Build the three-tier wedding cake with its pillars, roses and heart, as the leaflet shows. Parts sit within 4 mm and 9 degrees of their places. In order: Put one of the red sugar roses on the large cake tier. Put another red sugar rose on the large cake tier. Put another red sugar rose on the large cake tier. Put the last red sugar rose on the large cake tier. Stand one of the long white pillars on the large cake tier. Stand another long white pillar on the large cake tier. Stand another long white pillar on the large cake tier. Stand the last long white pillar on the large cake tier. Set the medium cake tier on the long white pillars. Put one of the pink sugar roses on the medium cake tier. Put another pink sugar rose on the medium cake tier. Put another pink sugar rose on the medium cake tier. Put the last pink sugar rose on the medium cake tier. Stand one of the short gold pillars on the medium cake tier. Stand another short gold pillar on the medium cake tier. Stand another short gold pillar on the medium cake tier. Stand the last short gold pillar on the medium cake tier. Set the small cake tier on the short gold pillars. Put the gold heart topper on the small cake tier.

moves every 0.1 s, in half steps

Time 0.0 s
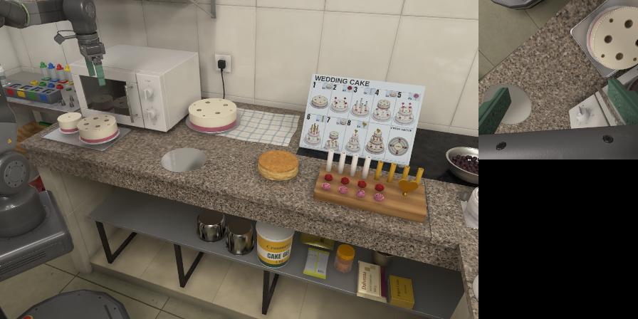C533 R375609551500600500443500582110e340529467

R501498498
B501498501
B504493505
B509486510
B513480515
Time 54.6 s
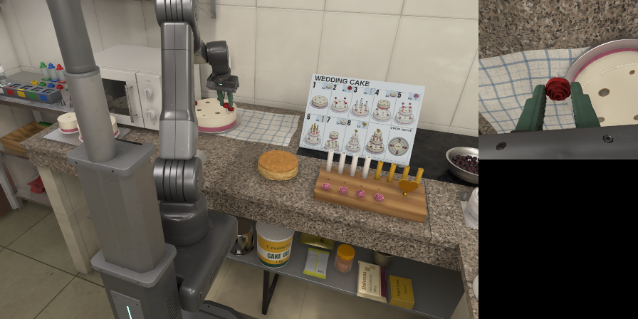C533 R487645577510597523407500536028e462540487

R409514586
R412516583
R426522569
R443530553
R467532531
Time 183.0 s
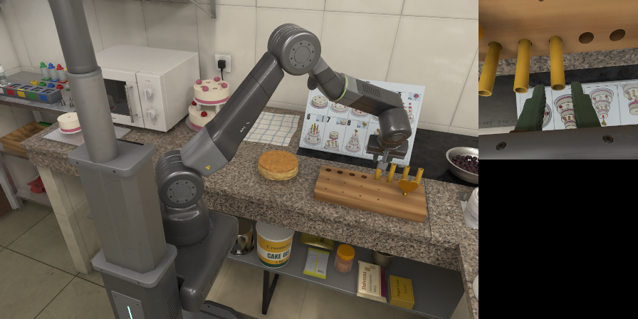C533 R620662494520582553407500536029e532557455

R498534499
R496524499
R496512499
hold
hold
R498498499502500501484
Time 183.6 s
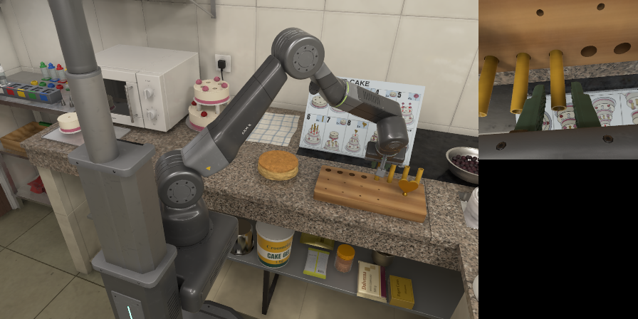C533 R620667494520582553407500536029e535559456

hold
hold
hold
hold
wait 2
R498498499501500498496
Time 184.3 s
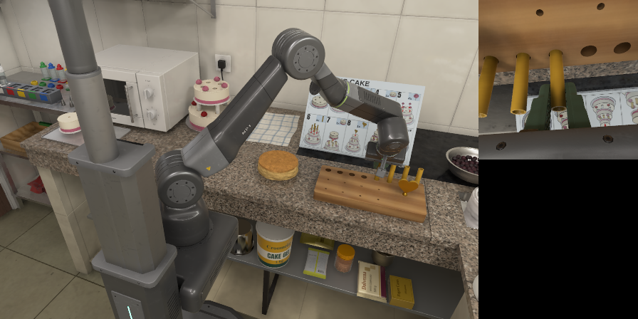C533 R620667494520582554407499536015e535560456

hold
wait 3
R496498499
R494498500
hold
hold
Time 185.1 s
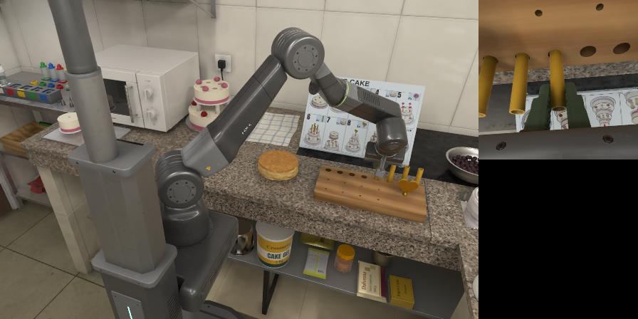C533 R620667494521582554407500536015e535559456

R497488501
R497478501
R496460499
R496446501
R483430513
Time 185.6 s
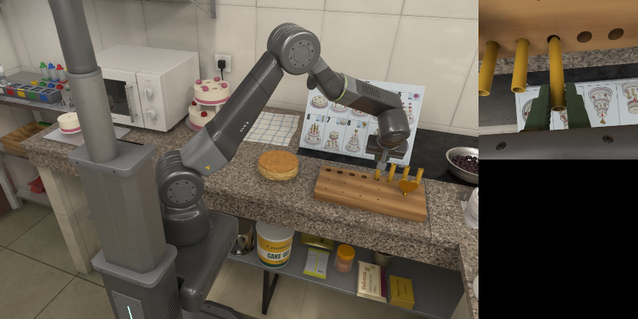C533 R619659494521581554407500536016e531556455

R467422529
R443432553500498500500
R422448574500494500500
R412458585500490500500
R409462586500486500500
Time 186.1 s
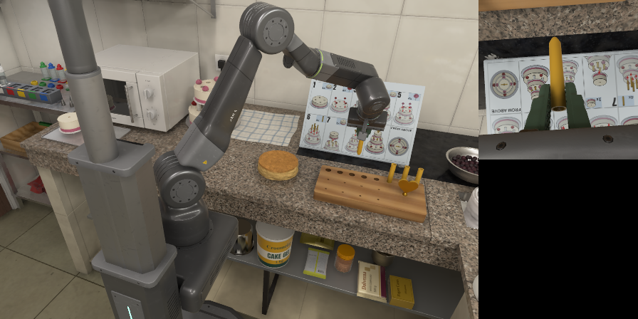C533 R603642510519582555405500532015e514545459

R409464586499484502500
R407464586499480502500
R407462586500476500500
R408462584502474501500
R406464583502472501500
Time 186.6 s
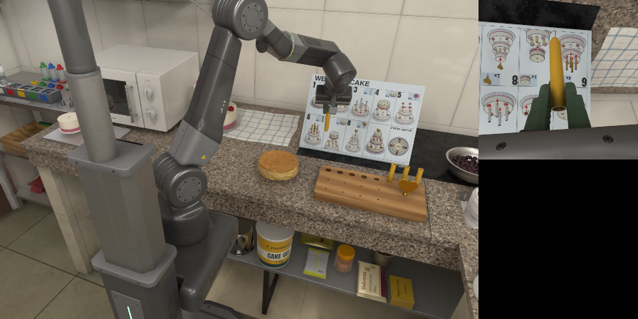C533 R578633535507582557401500513015e500539465

R406462585502472501500
R406462585500470500500
R406462583500468500500
R406464583502468501500
R407464581502468501500
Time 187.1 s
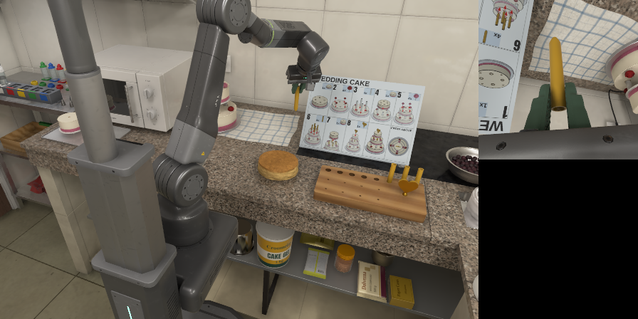C533 R552623559491582557401500484015e491538471

R405466581502468501500
R402470582502470501500
R402474582500470500500
R403478580500472500500
R403482580502474501500
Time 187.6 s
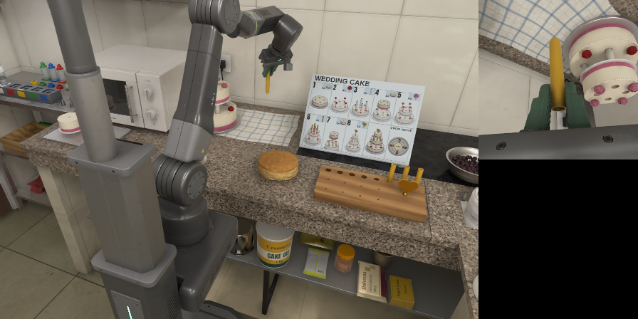C533 R526615582475582551410500456015e485540481

R401484580502476501500
R400486582502480501500
R402490582501482503500
R405492581502484501500
R405494581502490501500
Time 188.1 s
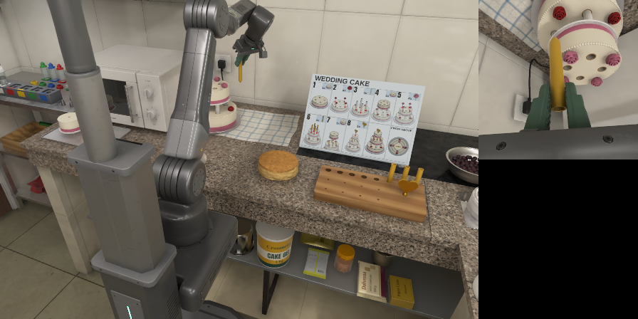C533 R499613606465582546420500439015e479547496

R403494580500494500500
R407498580
R422510567
R438520549
R464524528
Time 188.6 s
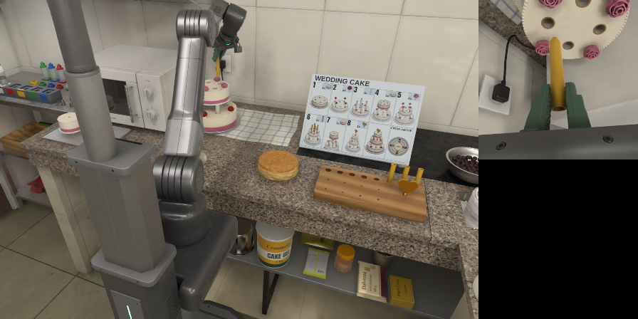C533 R476615626464582545422500437015e470557510

R488524511502500501500
R500514500
R501504496
hold
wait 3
R501498496
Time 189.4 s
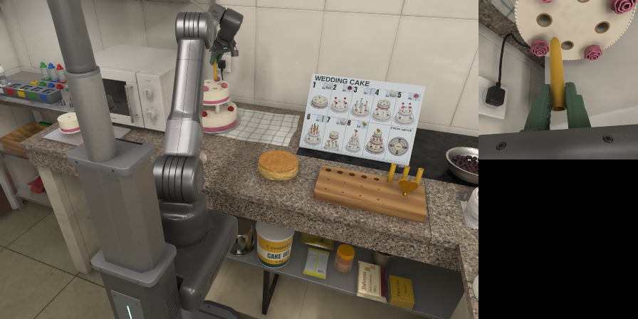C533 R474618627464582545422500437015e470559511

R504498495
hold
hold
hold
R484498505
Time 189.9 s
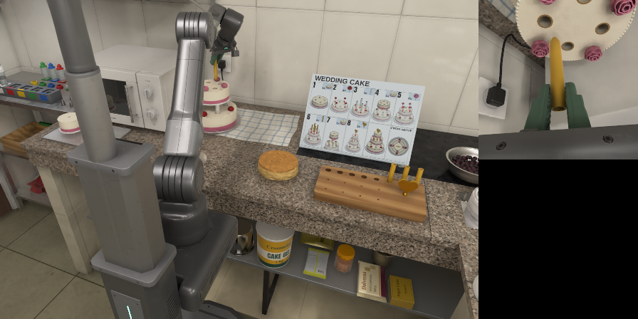C533 R474618627464581545422500437015e470558511

R467500512
R457508516
R460518514
R474534509
R494548500
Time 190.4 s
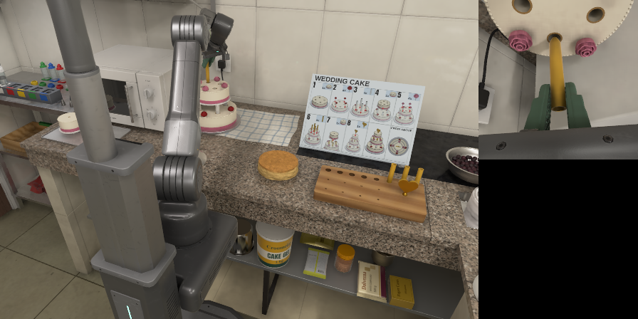C533 R465625631464582545422500437015e466561514

R501554496
R501552496
R501542498
R503528497
R501514496
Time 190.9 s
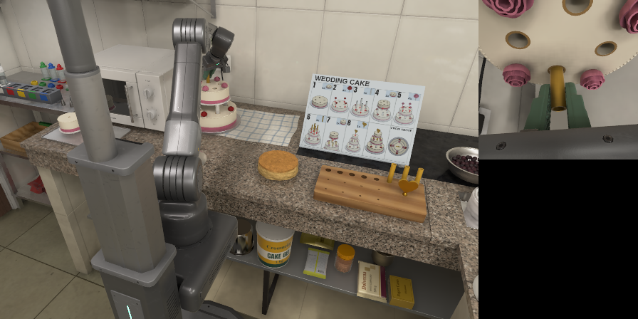C533 R465636631464581545422500437015e466563516

hold
hold
hold
R501498498500500500513
hold
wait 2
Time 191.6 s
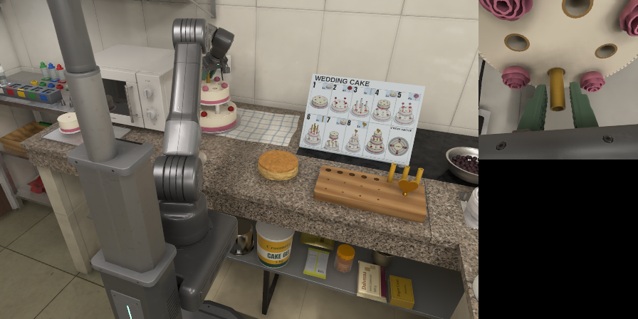C533 R465637631464582545422500437029e466564517

hold
hold
R501484496
R501460496
R509442490
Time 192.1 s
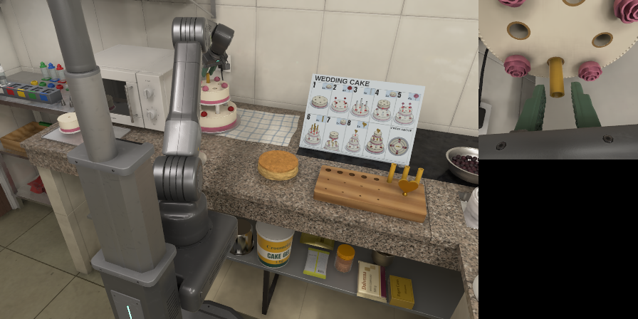C533 R466631631464582545422500437028e466563516

R521436480
R543450459500502500500
R567478435500504500500
R585500418500508500500
R594510410500510500500
